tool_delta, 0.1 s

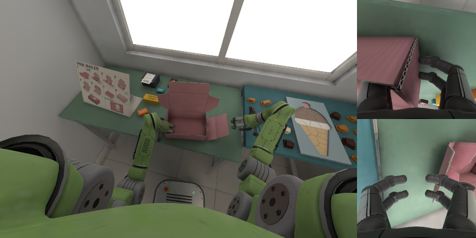R 357 676 368, -40 90 20, -92 -40 -2, 34, tips 18 -25 130, 18 25 131, -18 25 131, -18 -26 131. L -76 747 385, 21 93 31, -97 16 18, 8, tips 19 10 128, 18 -14 128, -18 -12 128, -18 11 129. Base. Head 6 58. Camera 1560, 0 85 53, 100 0 0

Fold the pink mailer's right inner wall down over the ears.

R505492524499498499501t500501500i500500500m500500500r500500500 L500500500500500500499t500500500i500501499m500503499r500495498 B500500500
